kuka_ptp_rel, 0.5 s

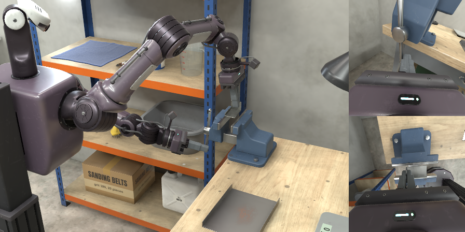R joints -27 144 10 81 -71 41 18, 505 -488 163, 2 -16 -99, -100 -1 -2, 2. L joints 74 -15 -114 67 10 -17 97, 451 -395 -11, 34 -90 -26, -90 -39 17, 0. Torso joints 664. Camera -817 -978 830, 78 43 -45, 47 -88 -3

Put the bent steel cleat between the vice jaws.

R: PTP_REL {A1 0.19, A2 0.00, A3 -0.01, A4 0.15, A5 -0.08, A6 -0.03, A7 0.03}
R: GRIP(0.5)
L: PTP_REL {A1 -0.40, A2 -0.76, A3 1.30, A4 -6.23, A5 -1.23, A6 5.44, A7 0.09}
L: GRIP(0.5)
